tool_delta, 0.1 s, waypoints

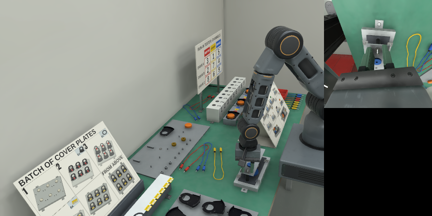R 271 787 978, 1 100 0, -96 1 27, 23. Base. Camera 878, -5 44 90, 99 11 0

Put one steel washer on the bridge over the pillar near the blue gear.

R493513476501500501508 B499500500
